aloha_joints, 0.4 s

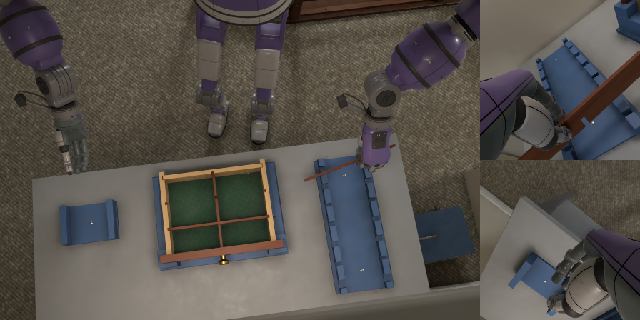R joints 34 75 -56 110 28 -31 -138, 468 -334 111, 94 27 -20, -17 -15 -97, 16, tips 15 31 125, 22 62 125, 4 62 125, -12 63 122. L joints 11 89 -46 126 9 -48 95, 318 368 76, 0 0 -100, -96 -28 0, 0, tips 17 -40 124, 21 -56 127, 4 -53 125, -13 -49 121. Torso joints 515. Base. Camera 622 112 1193, -22 -4 -98, -16 99 0
[0.196, 1.548, -0.795, 2.206, 0.153, -0.832, 1.662, 0.00, 0.017, -0.040, 0.124, 0.021, -0.056, 0.127, 0.004, -0.053, 0.125, -0.013, -0.049, 0.121, 0.590, 1.303, -0.972, 1.925, 0.486, -0.538, -2.404, 0.17, 0.015, 0.031, 0.125, 0.022, 0.062, 0.125, 0.004, 0.062, 0.125, -0.012, 0.063, 0.122, 0.515, 0.000, 0.000, 0.000]

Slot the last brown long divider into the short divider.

[0.254, 1.778, -0.745, 2.361, 0.328, -0.818, 1.691, 0.00, 0.015, -0.061, 0.115, 0.021, -0.046, 0.123, 0.004, -0.049, 0.123, -0.012, -0.047, 0.120, 0.590, 1.302, -0.972, 1.925, 0.487, -0.539, -2.405, 0.17, 0.015, 0.031, 0.125, 0.022, 0.063, 0.125, 0.004, 0.062, 0.125, -0.012, 0.063, 0.122, 0.515, 0.000, 0.000, 0.000]
